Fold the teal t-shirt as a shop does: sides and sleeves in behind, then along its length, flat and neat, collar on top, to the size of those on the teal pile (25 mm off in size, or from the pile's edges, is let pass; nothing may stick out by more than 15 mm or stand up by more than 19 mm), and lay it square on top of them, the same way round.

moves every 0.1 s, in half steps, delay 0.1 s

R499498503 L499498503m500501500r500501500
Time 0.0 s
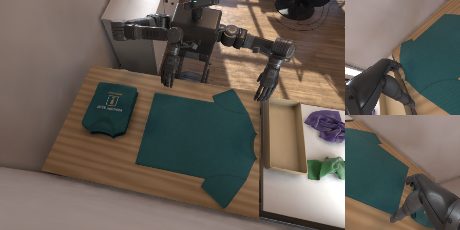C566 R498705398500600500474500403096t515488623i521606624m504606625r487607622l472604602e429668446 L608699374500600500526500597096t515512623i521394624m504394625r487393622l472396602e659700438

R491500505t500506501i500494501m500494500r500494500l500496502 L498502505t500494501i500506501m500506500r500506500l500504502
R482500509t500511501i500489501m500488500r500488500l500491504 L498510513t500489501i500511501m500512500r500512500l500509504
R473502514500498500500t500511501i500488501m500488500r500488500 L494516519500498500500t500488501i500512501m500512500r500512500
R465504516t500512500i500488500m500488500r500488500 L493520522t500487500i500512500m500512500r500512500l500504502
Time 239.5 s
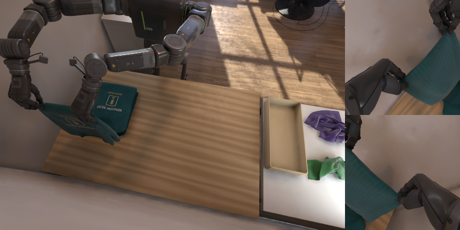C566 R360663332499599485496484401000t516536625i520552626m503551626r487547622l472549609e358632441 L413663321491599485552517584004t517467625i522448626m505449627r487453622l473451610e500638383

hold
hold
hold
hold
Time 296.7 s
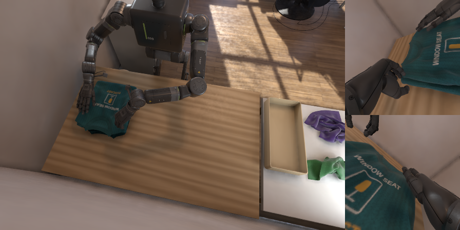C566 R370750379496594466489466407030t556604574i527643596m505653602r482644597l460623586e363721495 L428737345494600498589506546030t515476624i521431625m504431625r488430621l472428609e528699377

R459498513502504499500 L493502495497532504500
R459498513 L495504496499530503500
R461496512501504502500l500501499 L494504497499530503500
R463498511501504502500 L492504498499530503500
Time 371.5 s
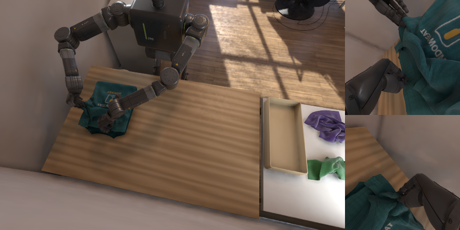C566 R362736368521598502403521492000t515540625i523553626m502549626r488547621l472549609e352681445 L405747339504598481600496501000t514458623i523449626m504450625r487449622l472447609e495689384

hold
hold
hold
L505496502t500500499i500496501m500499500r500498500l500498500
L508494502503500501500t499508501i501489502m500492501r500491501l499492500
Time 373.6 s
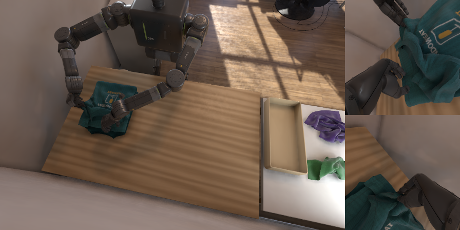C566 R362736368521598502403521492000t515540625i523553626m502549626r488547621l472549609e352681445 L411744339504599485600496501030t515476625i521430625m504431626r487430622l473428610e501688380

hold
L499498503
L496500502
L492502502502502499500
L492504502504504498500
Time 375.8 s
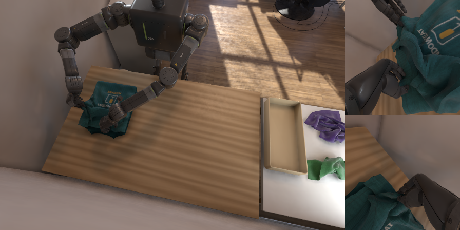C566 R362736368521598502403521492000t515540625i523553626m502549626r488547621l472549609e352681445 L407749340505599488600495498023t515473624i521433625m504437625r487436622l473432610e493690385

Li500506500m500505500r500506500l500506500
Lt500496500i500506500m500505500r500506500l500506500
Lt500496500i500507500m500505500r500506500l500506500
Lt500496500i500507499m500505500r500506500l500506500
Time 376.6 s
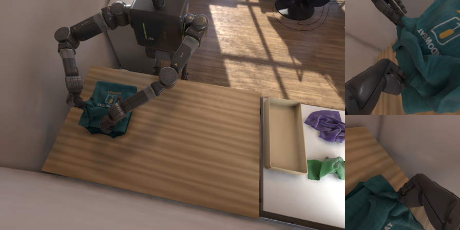C566 R362736368521598502403521492000t515540625i523553626m502549626r488547621l472549609e352681445 L407749340505599488600495498004t515465625i521444626m503449626r487451621l472447610e493690385

Lt500493500i500507499
Lt500495499i500507498
Lt500488497i499506498m500505498
Lt502474490i498513495m500509495
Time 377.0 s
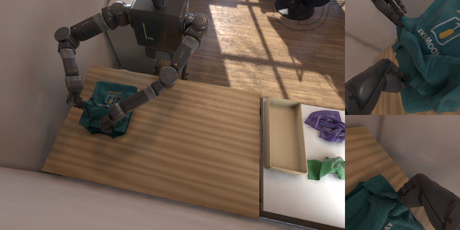C566 R362736368521598502403521492000t515540625i523553626m502549626r488547621l472549609e352681445 L407749340505599488600495498000t515465626i522448626m504450627r487453621l472451609e493690385

Lt504462482i497519491m501512493
Lt505459478i497522489m502513492
hold
L503500501i497521490
Lm502513493
L503500501
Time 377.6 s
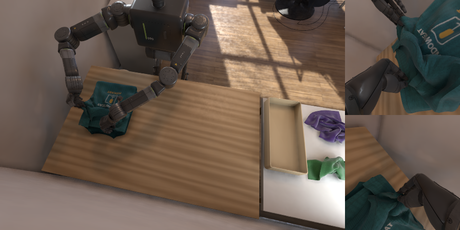C566 R362736368521598502403521492000t515540625i523553626m502549626r488547621l472549609e352681445 L407749340505599488600495498000t514462625i522448626m503451626r487453621l472451609e492690385

hold
L501500502
Lt505460479
hold
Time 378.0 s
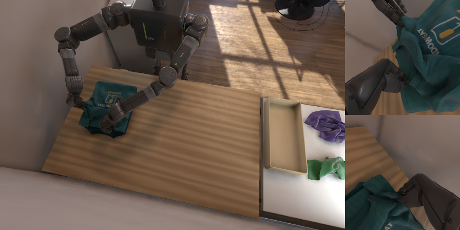C566 R362736368521598502403521492000t515540625i523553626m502549626r488547621l472549609e352681445 L407749340505599488600495498000t515462625i521448626m505450627r487453621l472451609e492690386

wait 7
L501498502
L499496503
L499496503
L499494503i498522489
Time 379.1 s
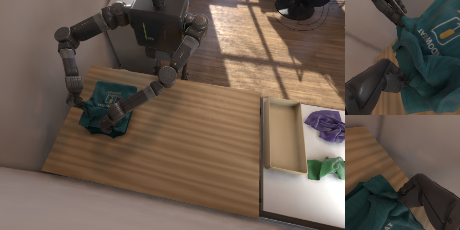C566 R362736368521598502403521492000t515540625i523553626m502549626r488547621l472549609e352681445 L406749340505599488600495498000t515462625i521448626m505450627r487453621l472451609e491689386

L499492503
L497490504
L499492503
L501492502
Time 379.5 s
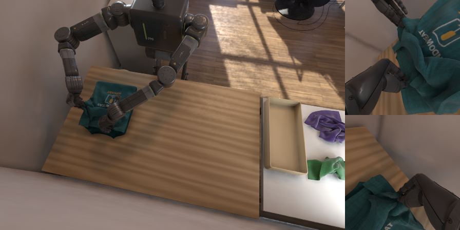C566 R362736368521598502403521492000t515540625i523553626m502549626r488547621l472549609e352681445 L405748340505599488600495498000t515462625i521448626m505450627r487453621l472451609e491689386

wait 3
L502498504
hold
hold
L501498502
L497498504
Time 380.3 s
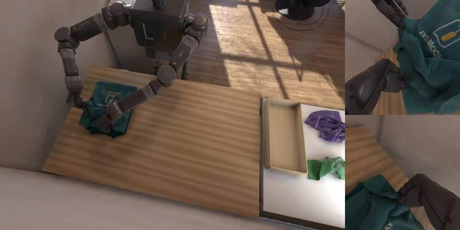C566 R362736368521598502403521492000t515540625i523553626m502549626r488547621l472549609e352681445 L405747340505599488600495498000t515462625i521448626m505450627r487453621l472451609e490688386

L496498505
L495500503
L496500502
hold
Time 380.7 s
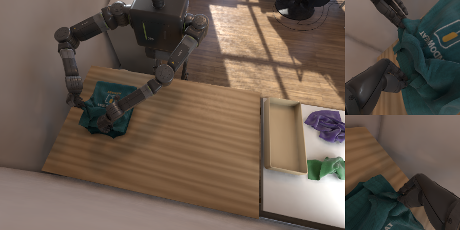C566 R362736368521598502403521492000t515540625i523553626m502549626r488547621l472549609e352681445 L404748340505599488600495498000t515462625i521448626m505450627r487453621l472451609e487688388

L499498503
hold
hold
hold
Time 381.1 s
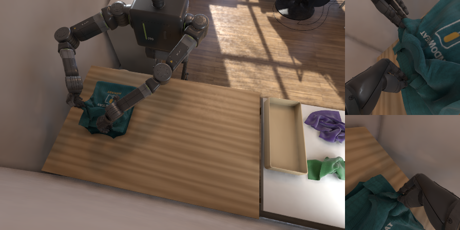C566 R362736368521598502403521492000t515540625i523553626m502549626r488547621l472549609e352681445 L403748340505599488600495498000t515462625i521448626m505450627r487453621l472451609e485687390

hold
hold
L505496504
hold
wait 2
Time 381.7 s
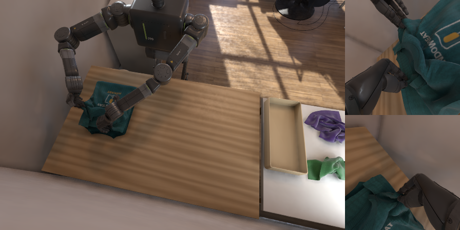C566 R362736368521598502403521492000t515540625i523553626m502549626r488547621l472549609e352681445 L403748340505599488600495498000t515462625i521448626m505450627r487453621l472451609e486688389

Lt505465482i498519491m500511493r500499501l500498501
Lt502482492i499506496m499499497r500491501l499493501
L502498504t500504498i500490499m498489498r500486501l499486501
L500496504t500513500i499486500m497484499r500485500l500484500
Lt500516500i500485499m498485499r501491499l501490500
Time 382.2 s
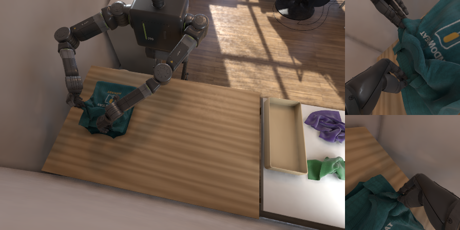C566 R362736368521598502403521492000t515540625i523553626m502549626r488547621l472549609e352681445 L403748340505599488600495498000t515460624i521445625m505446625r487445622l471444610e485688389

L501496502t500511501i500491500m499491500r500492499l501493499
L501496502t500503500i500498500m500498500r500495500l501496499
hold
Ll500498500
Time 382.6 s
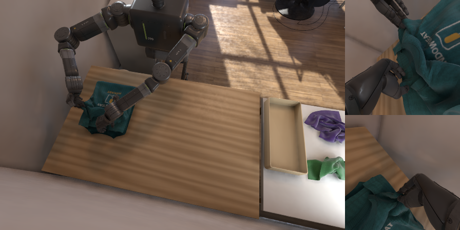C566 R362736368521598502403521492000t515540625i523553626m502549626r488547621l472549609e352681445 L402748340505599488600495498029t515475624i521431625m504432625r487433621l472432609e484687391

hold
hold
L504490503t500505500i500495500m500495500r500495500l500495500
L503480501
L503474501
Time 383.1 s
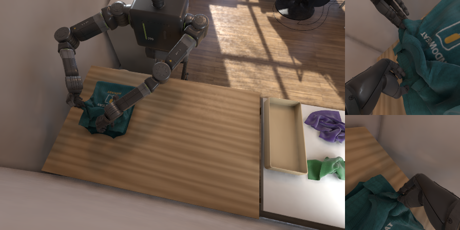C566 R362736368521598502403521492000t515540625i523553626m502549626r488547621l472549609e352681445 L402747340505599488600495498028t515475624i521432625m504432625r487431622l472429609e484687391

L504474503
L507474501501502502500
L510474502502504504500
L518474504503504505500
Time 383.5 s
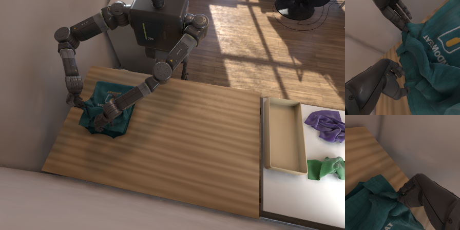C566 R362736368521598502403521492000t515540625i523553626m502549626r488547621l472549609e352681445 L402742340505599488600495498036t515479624i521428625m504428625r487427622l472425609e485685389

L528474506503504505500e551494464
L535474506506506506500e556488466
L538474507506506506500e555492471
L540478508506506506500e557500475
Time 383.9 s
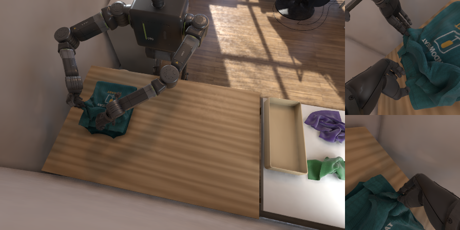C566 R362736368521598502403521492000t515540625i523553626m502549626r488547621l472549609e352681445 L407737340500600491600500493036t515479624i521428625m504428625r487427622l472425609e499683380

L539480509506506506500
L539482509506506506500
L537484510506506506500
L535488511506508506500
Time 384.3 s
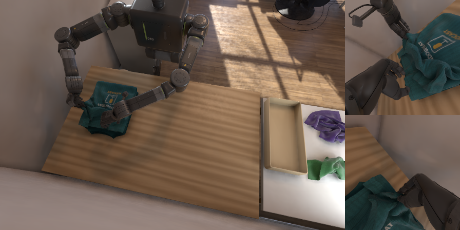C566 R362736368521598502403521492000t515540625i523553626m502549626r488547621l472549609e352681445 L414733342496600494599504490036t515479624i521428625m504428625r487427622l472425609e508684377

L532488510506508506500
L531488511505506504500
L531490511506506503500
L528492510506506503500
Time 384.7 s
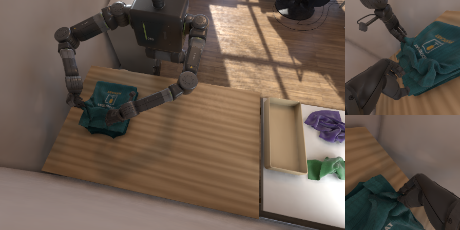C566 R362736368521598502403521492000t515540625i523553626m502549626r488547621l472549609e352681445 L421731344491600498598508485036t515479624i521428625m504428625r487427622l472425609e517686375

L526494511505506504500
L523496510504504503500
L520496508503504501500
L512496505501502502500
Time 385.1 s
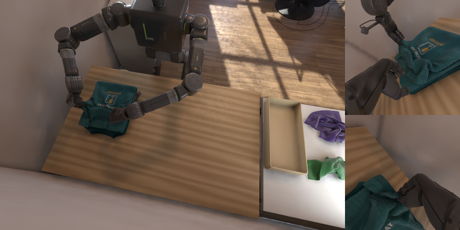C566 R362736368521598502403521492000t515540625i523553626m502549626r488547621l472549609e352681445 L426730346489599502598511481036t515479624i521428625m504428625r487427622l472425609e523688374

hold
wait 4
L503498501
hold
hold
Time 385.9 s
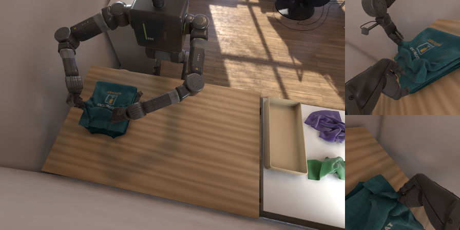C566 R362736368521598502403521492000t515540625i523553626m502549626r488547621l472549609e352681445 L427730346488599503597512480036t515479624i521428625m504428625r487427622l472425609e524688374

L501498506500498500500t500503500i500497500m500497500r500497500l500497500
L498500510499494498500t500504500i500496500m500496500r500495500l500495500
L499502514499492498500t500504500i500496500m500496500
L498504517501490497500
L498508517500490496500
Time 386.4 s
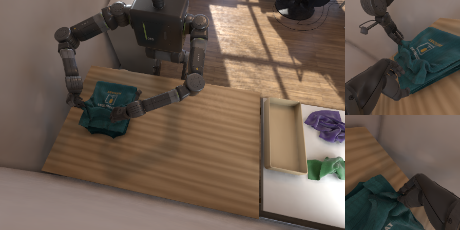C566 R362736368521598502403521492000t515540625i523553626m502549626r488547621l472549609e352681445 L426731348489599502598511484043t515482624i521424625m504424625r487423622l472421609e525688374

L498508517500490496500
L497510515498488496500e504490498
L497512515498486496500
L499514514500486496500
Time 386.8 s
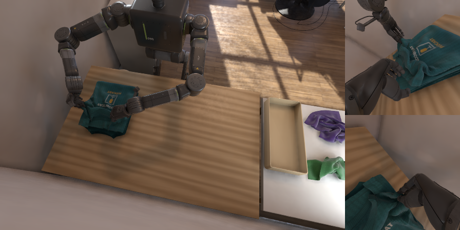C566 R362736368521598502403521492000t515540625i523553626m502549626r488547621l472549609e352681445 L425733351492600500599508493045t515483624i521423625m504423625r487422622l472421609e526686374

L500518513501488497500
L501518511499492498500
L502522508
L501522506
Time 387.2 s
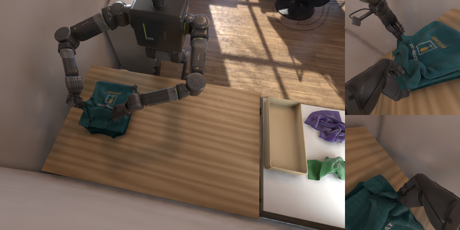C566 R362736368521598502403521492000t515540625i523553626m502549626r488547621l472549609e352681445 L425737354495600500600505501045t515483624i521423625m504423625r487422622l472421609e526687374

L501524506
L501522506
L501522506
L502520504
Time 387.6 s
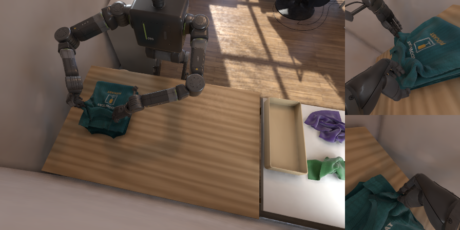C566 R362736368521598502403521492000t515540625i523553626m502549626r488547621l472549609e352681445 L425743355495600500600505501045t515483624i521423625m504423625r487422622l472421609e526690374

L504516503
L503510501
L503502501
hold
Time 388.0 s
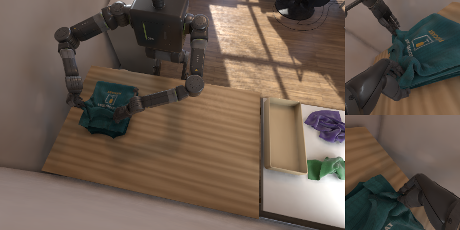C566 R362736368521598502403521492000t515540625i523553626m502549626r488547621l472549609e352681445 L425746355495600500600505501045t515483624i521423625m504423625r487422622l472421609e526692375

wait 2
L501498502t500496500i500503500m500502500r500503500l500503500
L498498501t500494500i500505500m500505500r500505500l500506500
Li500505500r500505500
L499498503t500496500i500505500m500505500r500505500l500506500
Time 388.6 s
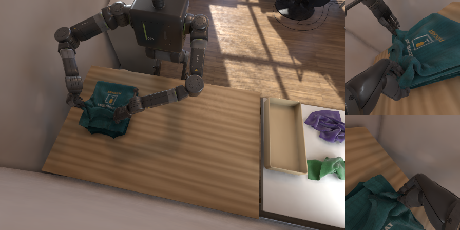C566 R362736368521598502403521492000t515540625i523553626m502549626r488547621l472549609e352681445 L424747355495600500600505501040t515480624i521426625m504425625r487425622l472423609e525692375

L499498503t500497500i500505500m500505500r500505500l500505500
L498498501t500497500i500506500m500505500r500505500l500505500
L498498501t500497500i500506500m500505500r500505500l500505500
L499498503t500496500i500506500m500505500r500505500l500505500
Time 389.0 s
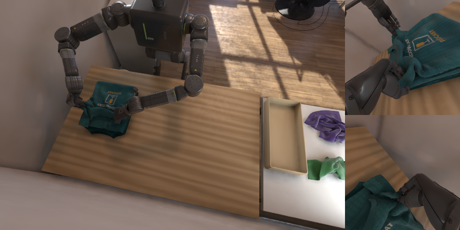C566 R362736368521598502403521492000t515540625i523553626m502549626r488547621l472549609e352681445 L423747355495600500600505501028t515475624i521433626m504432625r487432622l472431609e524692375

L499498503t500496500i500506500m500505500r500505500l500505500
L498498501t500496500i500506500m500505500r500505500l500505500
Lt500496500i500506500m500505500r500505500l500505500
L498498501t500496500i500507499m500505500r500506500l500505500
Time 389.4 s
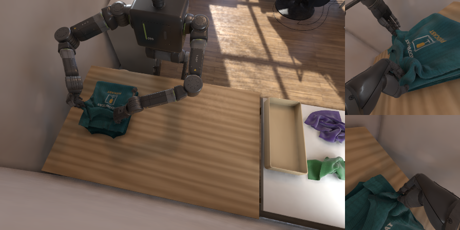C566 R362736368521598502403521492000t515540625i523553626m502549626r488547621l472549609e352681445 L423747355495600500600505501019t515472624i521439626m504438625r487437622l472437609e524692375

Lt500496500i500507499m500505500r500506500l501505500
L499496503t500495500i500506500m500505500r500506500l501505500
Lt500495500i500505500m500505500r500506500l500505500
Lt500495500i500506499m500505500r500506500l500505500
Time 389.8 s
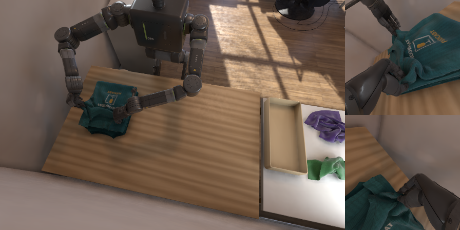C566 R362736368521598502403521492000t515540625i523553626m502549626r488547621l472549609e352681445 L422747355495600500600505501008t515467625i521446626m504443625r487445622l473443609e523692375

Lt500494500i500506499m500505500r500506500l500505500
Lt500493500m500506500r500505500l500505500
Lm500506499
Lt501482494i499510496m500506497
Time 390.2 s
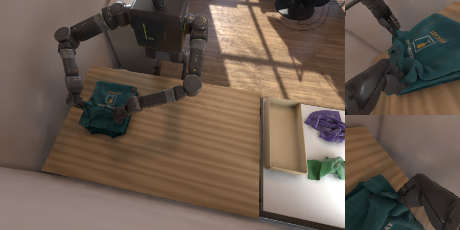C566 R362736368521598502403521492000t515540625i523553626m502549626r488547621l472549609e352681445 L422746355495600500600505501002t515466626i522449626m504448627r487452622l472449609e523692375

Lt503467486i498517492m501510494
Lt505457478i496522489m501513493
hold
Li498524488m501513493
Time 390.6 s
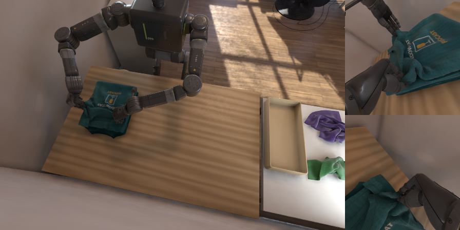C566 R362736368521598502403521492000t515540625i523553626m502549626r488547621l472549609e352681445 L422746355495600500600505501000t515464626i521449626m504449626r487453622l472451609e523692375

hold
hold
hold
hold
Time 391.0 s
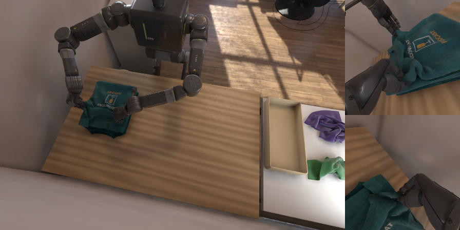C566 R362736368521598502403521492000t515540625i523553626m502549626r488547621l472549609e352681445 L422746355495600500600505501000t516464626i521449626m509449627r487453622l472451609e523692375

R502500499 L502494499
R503502496 L502490499500502500500
R502504495 L501486497
R502504495 L501484497500502500500
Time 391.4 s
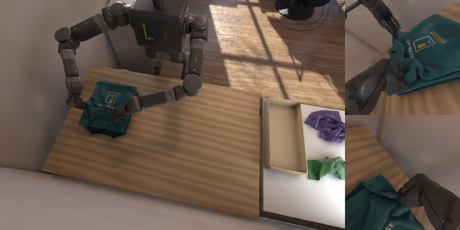C566 R362737367521598502403521492000t515540625i523553626m502549626r488547621l472549609e352681444 L422745355495600500600505500000t516464626i521449626m509449627r487453622l472451609e523692375

R503504494 L500484496500504500500
R502504492 L500486496500504500500
R502504490498502501500 L501490493500504500500
R503504489499504503500 L502494490500506500500
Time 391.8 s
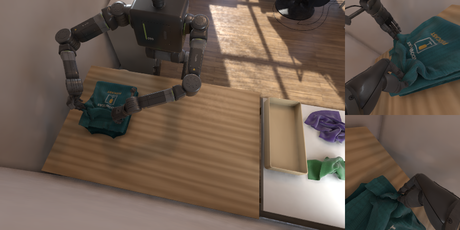C566 R361739365521598502403521492000t515540625i523553627m502549626r488547621l472549609e353682443 L422743353495600500600505498000t516464626i521449626m509449627r487453622l472451609e522691375

R503504489 L501496488
R501504488501504502500 L501496488500506500500
R501504488499504503500 L500496487500506500500
R501504488 L499496485500506500500
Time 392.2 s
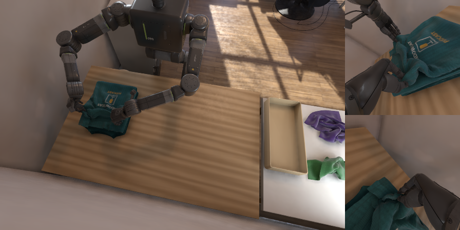C566 R361740363520598502402520495000t515540625i523553627m502549626r488547621l472549609e354683440 L421742350495600501600505493000t516464626i521449626m509449627r487453622l472451609e519691376

R502502490499502503500 L501496484
R502502490501504502500 L501496486498504501500
R502500490 L501498486498506501500
R500500491498502501500 L501498486
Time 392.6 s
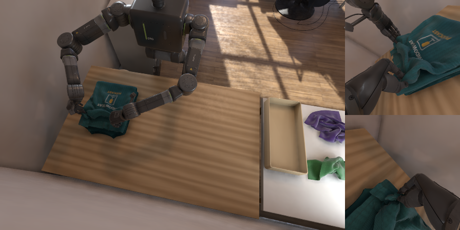C566 R361741360519598501402519497000t515540625i523553627m502549626r488547621l472549609e356683437 L421742347495600500599505490000t516464626i521449626m509449627r487453622l472451609e516691376

R501498493499502503500 L501498488500504500500
R502498495 L500496491
hold
R502498499
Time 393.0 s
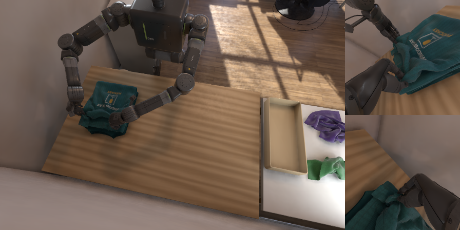C566 R361742358518598501402518498000t515540625i523553627m502549626r488547621l472549609e357684435 L420742344495600501599505487000t516464626i521449626m509449627r487453622l472451609e513691377

L503498501
hold
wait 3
R501492502496502500500 L503492501498500501500
R499486503493502499500 L504486500494500501500e506488494
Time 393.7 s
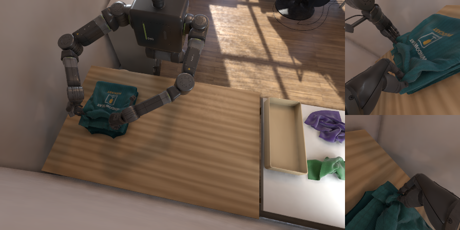C566 R361742358518598501402518498000t515540625i523553627m502549626r488547621l472549609e358684435 L420742344495600501599505487000t516464626i521449626m509449627r487453622l472451609e513691377

R499482503493502499500 L506480499492500502500e512484493
R501480502491502500500 L506478499490500503500
R501480502489500501500 L507480496489500501500
R499478503488500499500 L506480499489500501500
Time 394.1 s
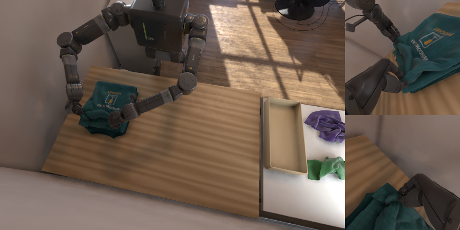C566 R360739358518598494402518499000t515540625i523553627m502549626r488547621l472549609e356683437 L421739343494600494599505487000t516464626i521449626m509449627r487453622l472451609e516688376

R498476501487502500500 L505476497488500502500
R498478501487502500500 L505476497488500502500
R498480501487502500500 L505478497487500500500
R498480501487500500500 L506480499488500502500
